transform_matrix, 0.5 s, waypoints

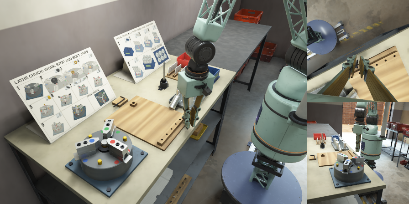R 374 422 58, 0 0 -100, 59 81 0, 13. Base. Camera 94 1133 701, 45 -67 -58, -83 -56 1
matrix: -0.811 0.586 0.000 0.374 0.586 0.811 0.001 0.422 0.001 0.001 -1.000 0.058; gripper: 0.013
base: 0.000 0.000 0.000

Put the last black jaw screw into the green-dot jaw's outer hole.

matrix: -0.816 0.579 0.000 0.376 0.579 0.816 0.001 0.420 0.001 0.001 -1.000 0.025
